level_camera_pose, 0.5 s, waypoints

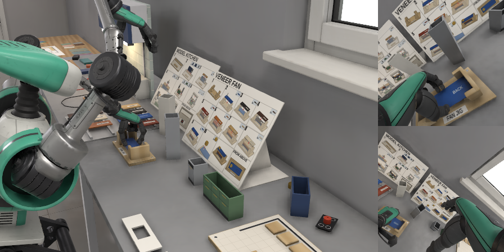R -173 280 1286, 0 100 0, 90 0 44, 96, tips 15 -12 123, 21 106 124, 4 106 125, -13 107 122, -28 104 102. L -218 649 1427, -1 100 -1, -90 -1 -43, 37, tips 15 -21 124, 24 -73 125, 6 -73 125, -10 -41 64, -21 -40 58. Base. Camera 685, -1 38 92, 100 1 0
R457570571500600500590500544096t500500500i500500500m500500500r500500500l500500500 L446662607499600499410499457037t500500500i500500500m500500500r500500500l500500500 B500500500

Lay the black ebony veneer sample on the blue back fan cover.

L444649620500600499423499436060t500511500i500489500m500489500r500500501l500501501
